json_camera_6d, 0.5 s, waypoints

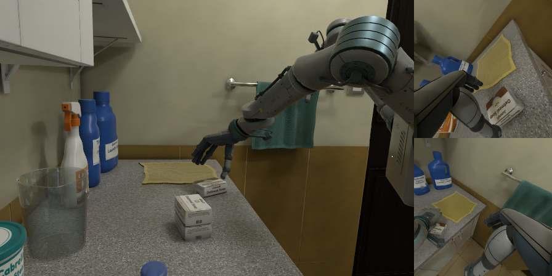R 268 -117 910, -30 95 -10, -42 -4 91, 93, tips 15 -10 122, 21 103 119, 4 105 123, -13 105 119, -28 101 98. L 14 90 892, -36 93 6, 61 28 -74, 93, tips 15 7 122, 21 -101 120, 4 -102 123, -13 -103 119, -28 -99 100. Camera 321, 4 -98 -17
{"right": {"position": [0.268, -0.117, 0.910], "rotation": [-0.858, -0.315, -0.406, -0.415, -0.039, 0.909], "gripper": 0.093, "thumb": [0.015, -0.010, 0.122], "index": [0.021, 0.103, 0.119], "middle": [0.004, 0.105, 0.123], "ring": [-0.013, 0.105, 0.119], "little": [-0.028, 0.101, 0.098]}, "left": {"position": [0.014, 0.090, 0.892], "rotation": [0.704, 0.223, 0.674, 0.615, 0.283, -0.736], "gripper": 0.093, "thumb": [0.015, 0.007, 0.122], "index": [0.021, -0.101, 0.120], "middle": [0.004, -0.102, 0.123], "ring": [-0.013, -0.103, 0.119], "little": [-0.028, -0.099, 0.100]}}

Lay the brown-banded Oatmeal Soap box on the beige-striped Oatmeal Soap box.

{"right": {"position": [0.268, -0.117, 0.911], "rotation": [-0.858, -0.314, -0.405, -0.415, -0.038, 0.909], "gripper": 0.093, "thumb": [0.015, -0.010, 0.122], "index": [0.021, 0.103, 0.119], "middle": [0.004, 0.105, 0.123], "ring": [-0.013, 0.105, 0.119], "little": [-0.028, 0.101, 0.098]}, "left": {"position": [0.013, 0.134, 0.903], "rotation": [0.728, 0.227, 0.647, 0.588, 0.278, -0.760], "gripper": 0.053, "thumb": [0.015, -0.012, 0.122], "index": [0.021, -0.078, 0.124], "middle": [0.004, -0.079, 0.123], "ring": [-0.013, -0.080, 0.120], "little": [-0.028, -0.084, 0.105]}}
